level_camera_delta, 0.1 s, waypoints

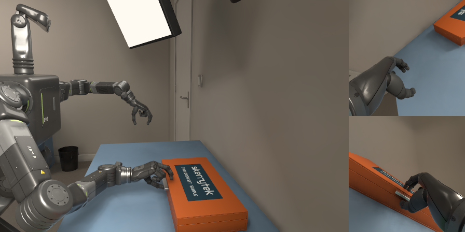R -32 424 846, 76 64 11, 63 -77 10, 36, tips 15 21 124, 24 72 125, 6 72 126, -10 40 66, -22 39 60. L -187 295 1309, 0 100 0, -99 0 -15, 57, tips 15 -11 124, 24 -83 126, 7 -83 125, -10 -40 66, -22 -39 60. Base. Camera 1267, 0 19 98, 100 0 0

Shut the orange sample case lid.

R475485496500500501512t500492500i500508500m500508500l500500500 L500500500500501500499i500500500m500500500r500500500l500500500 B500500500
